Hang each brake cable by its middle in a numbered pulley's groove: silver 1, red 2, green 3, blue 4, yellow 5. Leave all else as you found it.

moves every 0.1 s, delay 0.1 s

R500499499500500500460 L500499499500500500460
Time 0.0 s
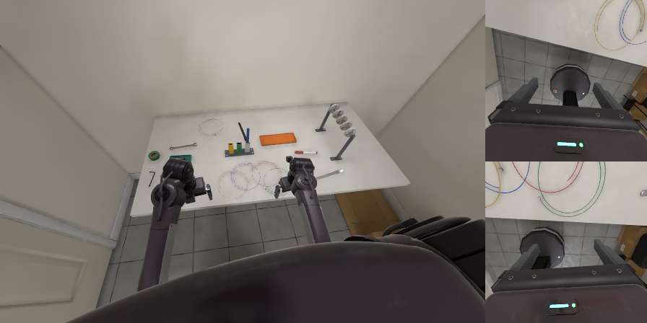C554 R555683338500600500596500526110e556624248 L456659318500600500596500527110e452623229

R494499503501500500460 L493496499502500501460
R485498510503501500460 L483491498505499502460
R475497518505501500460 L470486497509498504500
R467496523506502501460 L459481497512498505460
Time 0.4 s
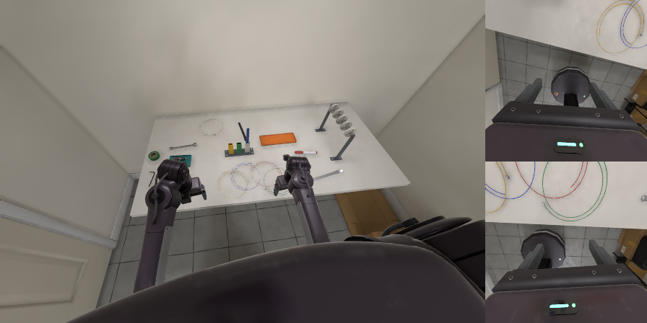C554 R549683343500600504597499525076e556624250 L449655317497600507596501529080e448624226

R461496528508502501460 L452476496515498506460
R458496531508502501460 L449473496517498507460
R456496532509502501469 L448471496518497509473
R456495533509502502500 L448469497518497509500
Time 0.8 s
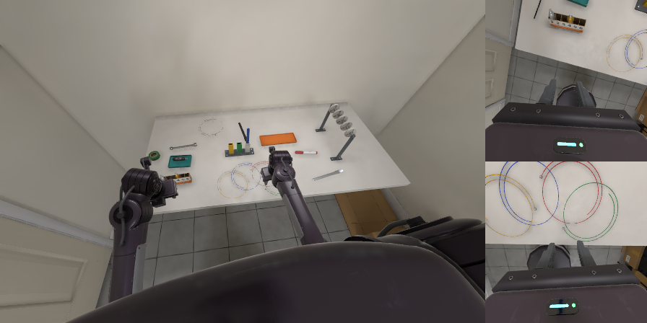C554 R531682357499599516598498522028e553623260 L427644316485594531594504532026e443624215

R456495533509502502500 L448467497519497510500
R456496532509502502500 L449467496520497510500
R461496529508502502500 L450466495520497511500
R468496524507501501500 L450465494520497511500
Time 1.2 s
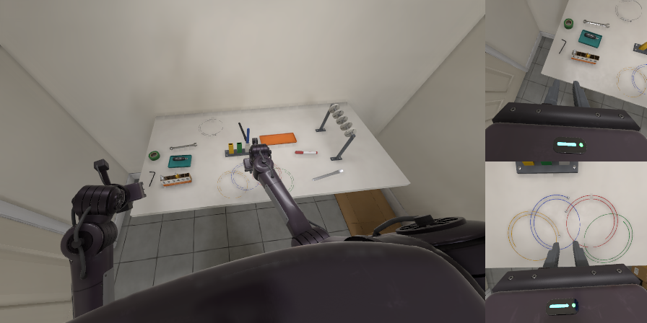C554 R513680371497596528598498519026e547620272 L405629315470578556592508538026e442622203

R476497518505501501500 L454467493519497511500e508497486
R485498511503501501500 L461471493516497510500e504497489
R493498505502500501500 L471477494512498508500e501498494
R498499501 L481485495508499505500e500499497
